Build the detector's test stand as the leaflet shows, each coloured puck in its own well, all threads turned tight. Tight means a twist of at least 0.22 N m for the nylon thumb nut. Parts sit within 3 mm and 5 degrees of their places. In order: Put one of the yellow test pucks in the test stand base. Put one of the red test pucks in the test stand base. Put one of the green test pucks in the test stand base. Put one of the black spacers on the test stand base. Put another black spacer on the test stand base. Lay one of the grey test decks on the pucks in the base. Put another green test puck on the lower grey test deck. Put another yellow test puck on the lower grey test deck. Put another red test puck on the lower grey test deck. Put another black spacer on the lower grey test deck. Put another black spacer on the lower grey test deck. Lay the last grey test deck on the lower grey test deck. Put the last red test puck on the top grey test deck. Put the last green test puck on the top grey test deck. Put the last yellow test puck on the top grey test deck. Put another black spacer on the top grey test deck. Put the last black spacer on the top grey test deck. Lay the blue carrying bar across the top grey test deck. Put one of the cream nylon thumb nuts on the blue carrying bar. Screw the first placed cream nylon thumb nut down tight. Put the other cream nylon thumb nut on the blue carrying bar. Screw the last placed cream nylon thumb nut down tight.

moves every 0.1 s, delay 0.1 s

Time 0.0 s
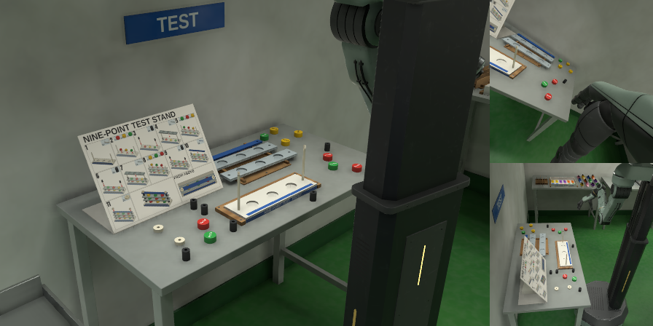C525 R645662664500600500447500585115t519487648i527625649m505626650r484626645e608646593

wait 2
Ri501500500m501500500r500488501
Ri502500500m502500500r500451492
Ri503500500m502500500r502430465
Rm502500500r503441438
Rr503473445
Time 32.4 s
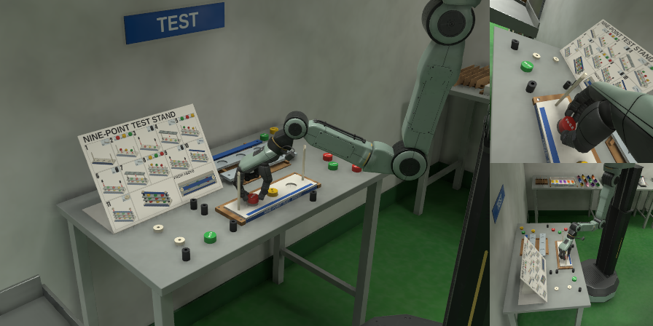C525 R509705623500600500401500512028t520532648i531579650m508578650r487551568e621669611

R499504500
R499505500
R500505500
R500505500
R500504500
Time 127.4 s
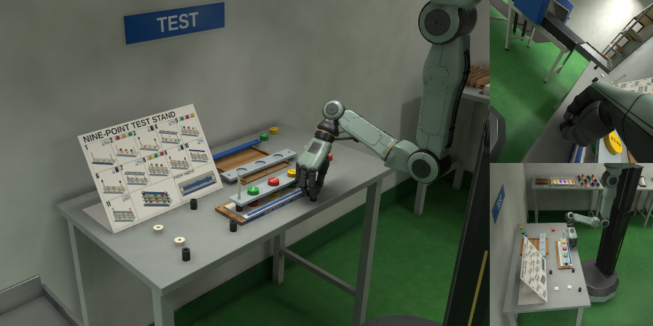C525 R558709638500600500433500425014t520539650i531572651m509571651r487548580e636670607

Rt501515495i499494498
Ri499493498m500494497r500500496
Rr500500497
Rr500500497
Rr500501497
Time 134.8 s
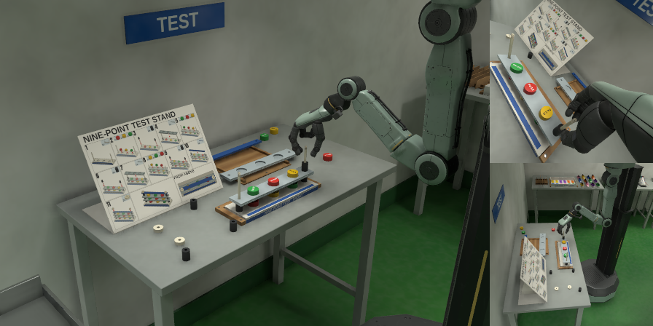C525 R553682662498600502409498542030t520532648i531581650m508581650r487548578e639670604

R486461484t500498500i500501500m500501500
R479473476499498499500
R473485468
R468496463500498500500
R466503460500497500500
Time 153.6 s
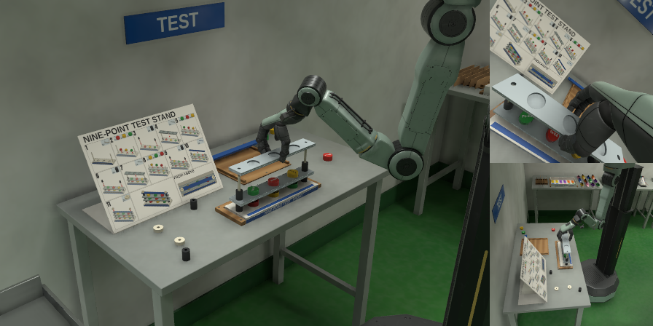C525 R525676637501600500433500574050t520522648i531591650m509592649r487551567e618669611

hold
R501501500
R501503500
R500504500
R500504500
hold
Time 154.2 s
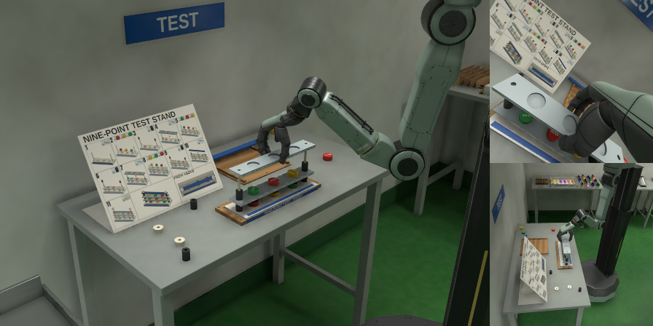C525 R525678637501600500433500574050t520522648i531591650m509592649r487551567e619669611

R500500500
hold
hold
R500511500
R500523500
R501526500
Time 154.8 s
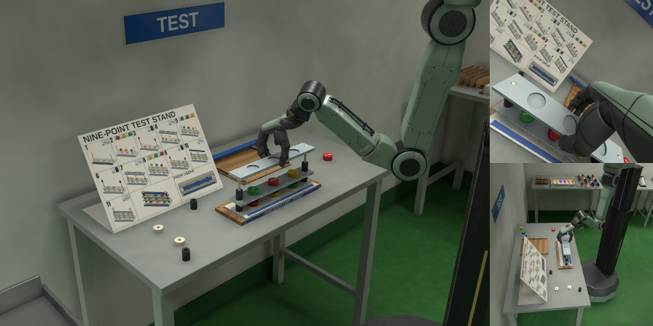C525 R525684637501600500433501574050t520522648i531591650m509592649r487551567e622669610

R501523500
R501518500
R500511500
R500505500
R500501500
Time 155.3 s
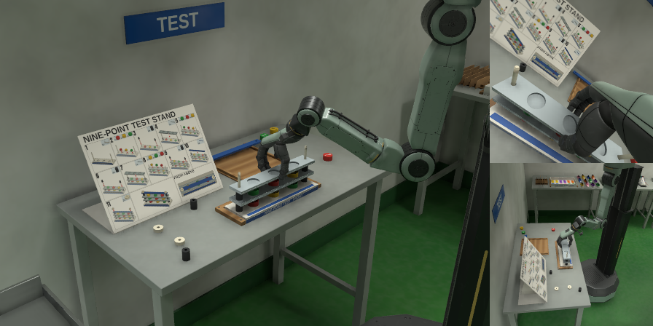C525 R525692637501600500433501574050t520522648i531591650m509592649r487551567e627670610

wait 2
R500500500t501516497i499491499m499492498
Rt501500500i500499500m500499500
Rt500499500i500501500m500501500
hold
Rt500501500i500501500m500501500
Rt500500499i500501500m500501500
Rt500497500i500504500m500504500
Rt500496500i500505500m500505500
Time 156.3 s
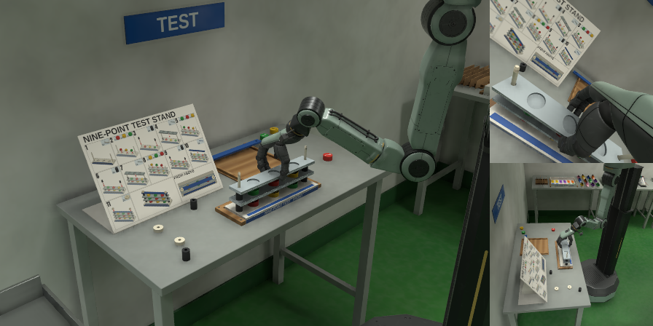C525 R525692637501600500433500574055t520519648i531594650m509594649r487551567e627670610

Ri500503500m500503500r500499501
Ri500499500m500499500r500498506
R500494500r500497508
R501483502r500498508
R502475508t500501500r500500506
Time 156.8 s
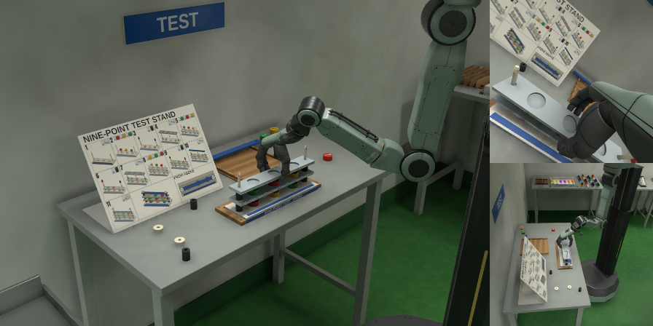C525 R525691637501600500433500574061t520516648i531596650m509596649r487549573e627670610

R504473516r500500504
R507478528
R511488540
R513497548t500503500i499496500m500497500r500500501
R514504552t500505500i499495500m500495500
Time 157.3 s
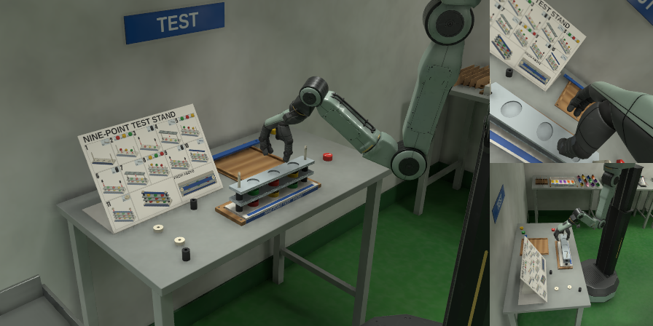C525 R529680649501600500433501574060t520517648i531596650m509596649r487548579e622669612

R515507552i500495500
R516508551501499501500t500504500i500497500m500496500
R519509550t500506500i500496500r500500499
R525509548501500500500t500499500i500499500m500499500r500501500
R530509544t500501500i500499500m500499500r500501500
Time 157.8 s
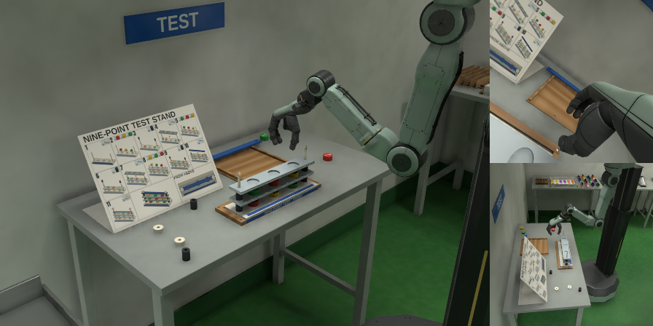C525 R537683678500600499432500573048t520523648i531589650m509590649r487548580e622669617

R535508540t500499500i500501500r500500501
R540508536
R543508532
R544509530m500501500
R543509530
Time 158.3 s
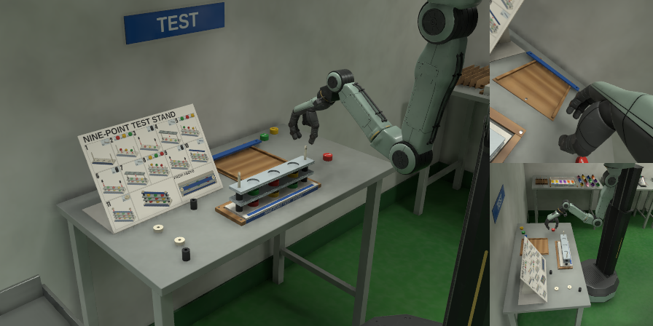C525 R560688702500600500432500573047t520523648i531589650m509589649r487548580e627669619

R540511528500499500500
R535514524
R527518518
R517520512
R509519506
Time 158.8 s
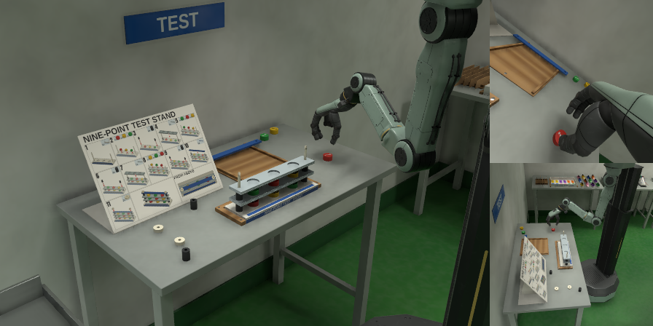C525 R578695714499600499431500572047t520523648i531589650m509590649r487548580e629669620

R504515503
R501510501
hold
hold
hold
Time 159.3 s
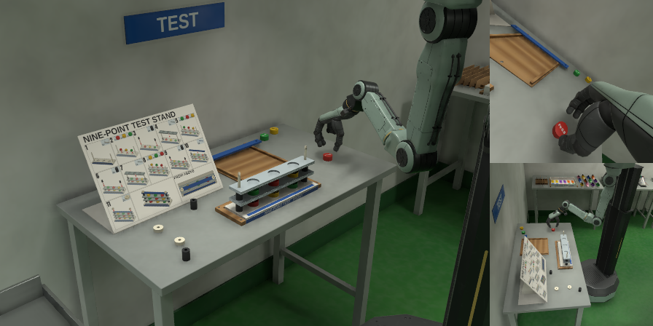C525 R580702716500600499431500572047t520523648i531589650m509590649r487548580e630669619

R500508500
R500516500
R500518499
R500516499501500500500t500501500i500498500m500499500
R500512500t500502500i500499500
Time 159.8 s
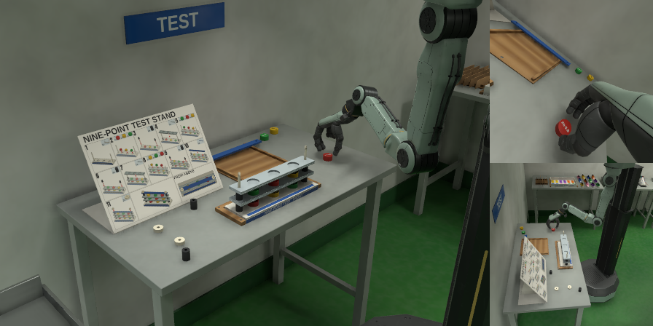C525 R580708716500600499431500573047t520523648i531589650m509590649r487548580e630669618

R500508500t500507499i500497499m499497499r500500498
R500504500t500501500i500499500m500498500r500500499
Rt500504500i500497500m500498500r500500499
R500500500t500498501i500501501m500501501r500500501
Rt500501500i500499500m500500501
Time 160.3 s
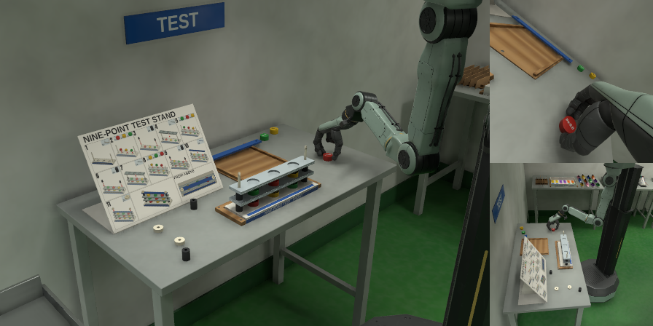C525 R580712716500600500431500572040t520527648i531586650m508587649r487548579e631670617

Rt500507499i500497499m500496499r500500498
Rt500503500i500496500m500497500r500500501
Rt500503500i500496500m500495500r500500501
Rt499502501i500497501m500496501
Ri500495500m500495500
Rt500499500i500495500m500495500
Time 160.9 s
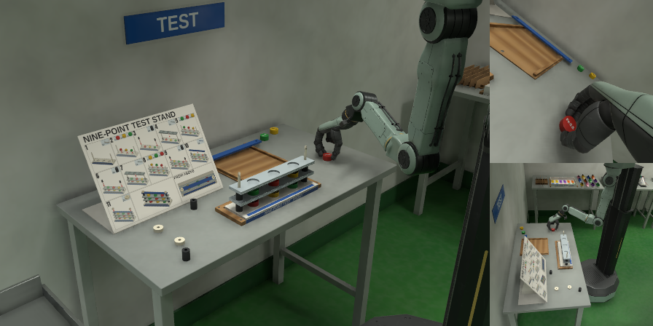C525 R580712716500600500431500572032t520531649i531582650m508582650r487548580e631670617

Rt501504499i500498499m500498499r500500499
Rt501512497i499497498m500497498r500500497
Rt502518495i499495498m500495497r500500496
Rt501516496r500500496
Ri499492498m500493498r500500496
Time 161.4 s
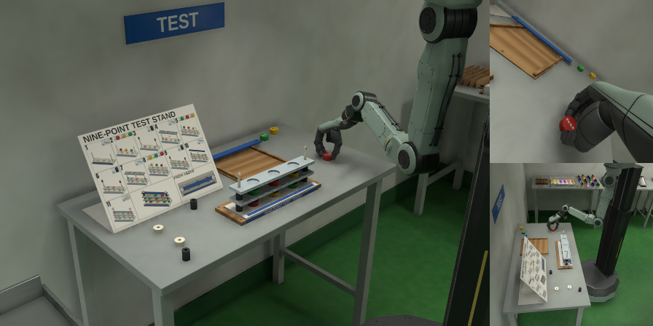C525 R580712716500600500431500572028t520533648i530580650m508580649r487549577e631670617

Rt501513497r500500497
Rr500500497
Rm499493498r500501497
R500498500
R499489499r500501497
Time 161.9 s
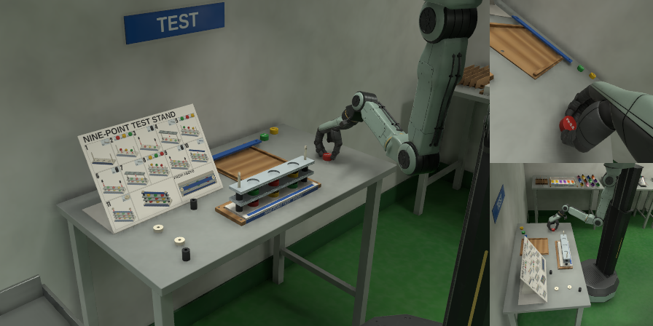C525 R580712716500600500431500572028t520533648i531580650m508580649r487549572e631670617

R498478498
R495469492500498500500r500501497
R491464484500497499500
R485464475500496499500
R480468468499495500500
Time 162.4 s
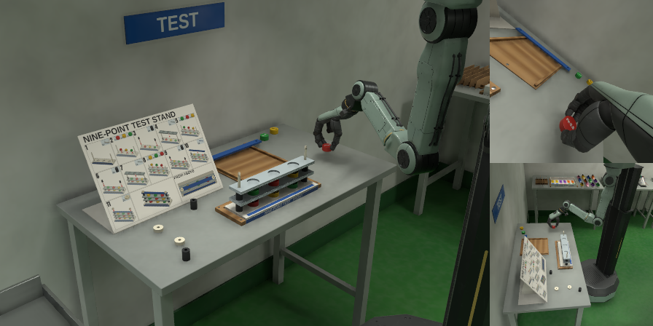C525 R578699712500600501430500571028t520533648i530580650m508580649r487550568e630670617

R477473463499495500500
R476477460499495500500r500501500
R476478460499495500500
R475478460499495500500
R475479460499495501500
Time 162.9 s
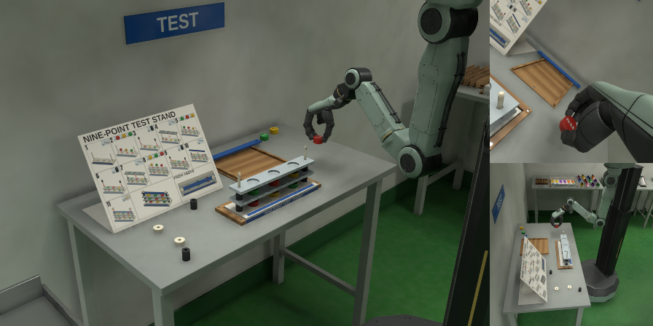C525 R566684692501600501423500564028t520533648i530580650m508580649r487551567e631670613

R475479460499495501500
R475478459499495500500
R475478459499494500500
R475481460499494500500
R476485462499495500500
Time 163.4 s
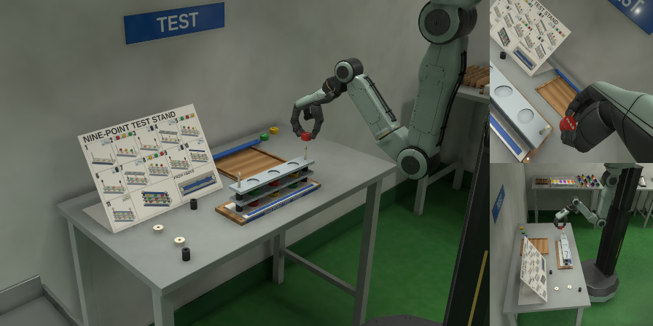C525 R553671670500600501418500557028t520533648i530580650m508580649r487551567e629670613

R480496467499496500500
R484508474499497501500
R489521483499498501500
R494528490499498500500
R497529495
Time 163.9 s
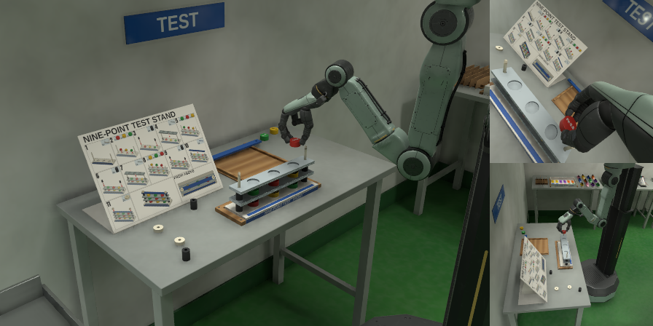C525 R543672654500600501414500551028t520533648i530580650m508580649r487551567e629670611

R499525498
R500518499
R500512500
R500506500
hold
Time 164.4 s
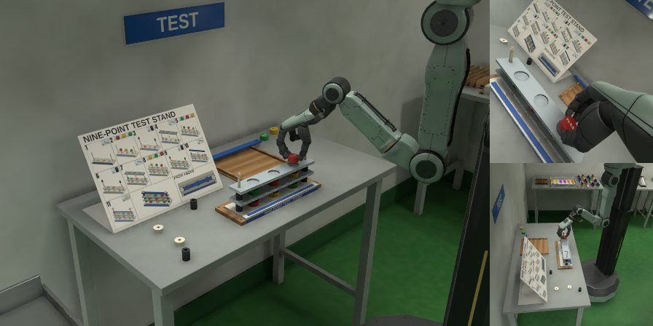C525 R542685652501600500414501550028t520533648i530580650m508580649r487551567e637670607

hold
hold
R501501500
R501503500
R501505500
R500505500
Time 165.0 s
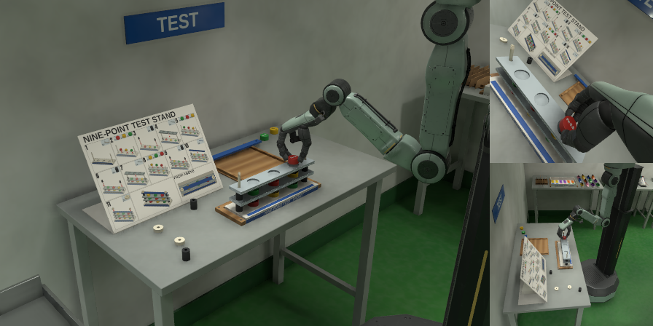C525 R542685652500600500414500550028t520533648i530580650m508580649r487551567e637670607

R500504500
R500504500
R500504500
Rt500514497
hold
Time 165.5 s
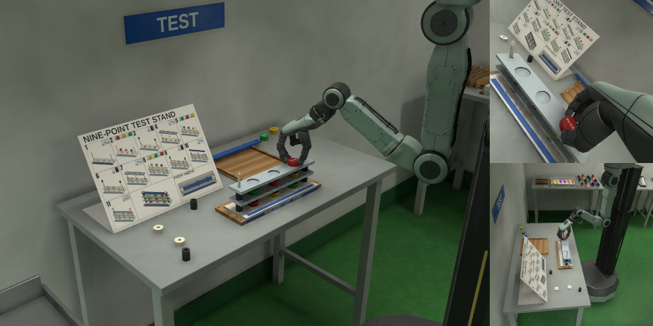C525 R542688652500600500414500550028t520533648i530580650m508580649r487551567e639670606

hold
Rt500508498i500496499m500497499
Rt500501500i500499500m500499500
Rt501499500i500501500m500501500
hold
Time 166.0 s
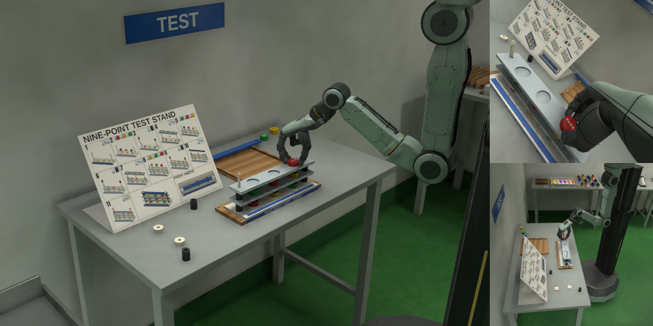C525 R542688652500600500414500550029t519532649i531580650m508580650r487551567e639670606

Rt501500500i500501500m500501500
Rt500499500i500501500m500501500
Rt500496500i500504500m500504500
hold
Rr500499503
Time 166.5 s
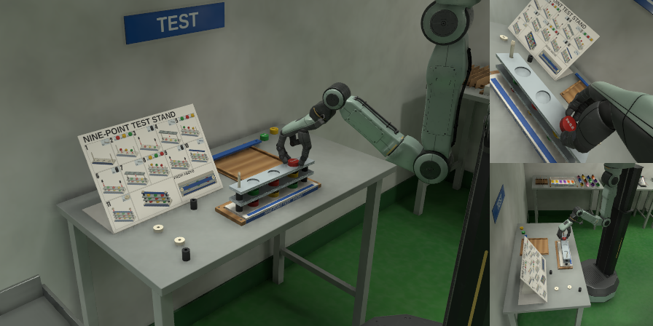C525 R542688652500600500414500550036t519529649i531584650m508584650r487551567e639670606

Rr500497507
R500495500t500498500i500502500m500502500r500497508
R500485500t500496500i500504500m500504500r500499507
R500474503500501500500i500503500r500500505
R498466508
